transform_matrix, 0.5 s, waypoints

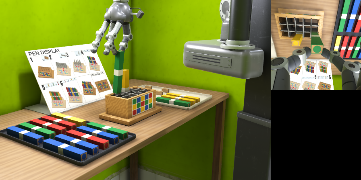R 448 236 289, 3 5 -100, -37 93 4, 21, tips 0 -23 176, 30 105 171, 0 21 178, -30 105 171. Base. Camera -644 863 433, 82 -53 -24, -54 -84 0
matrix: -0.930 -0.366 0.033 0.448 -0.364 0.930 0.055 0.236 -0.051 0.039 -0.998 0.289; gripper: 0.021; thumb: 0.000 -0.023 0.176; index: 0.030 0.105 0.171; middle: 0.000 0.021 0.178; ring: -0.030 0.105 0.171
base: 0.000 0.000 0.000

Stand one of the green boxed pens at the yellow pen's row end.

matrix: -0.930 -0.366 0.034 0.462 -0.364 0.930 0.055 0.243 -0.051 0.039 -0.998 0.283; gripper: 0.006; thumb: 0.000 -0.019 0.175; index: 0.030 0.106 0.171; middle: 0.000 0.017 0.176
